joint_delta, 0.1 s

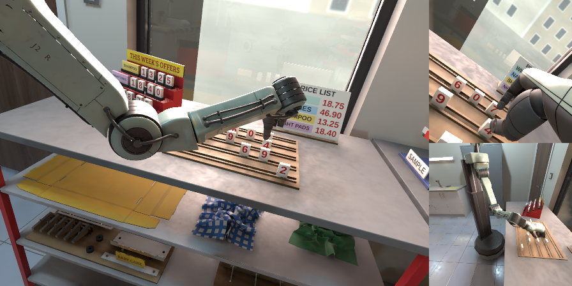R joints 16 35 76 46 -77 -53, 787 -29 938, 25 22 -94, 72 61 34, 11, tips 19 35 149, 20 78 150, 8 53 89, -13 49 79. Torso joints 624. Base. Camera 173 -541 1269, 55 70 -46, 82 -56 14

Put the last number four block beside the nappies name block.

R504509479504509486501t500500500i500500500m500500500r500500500 B500500500
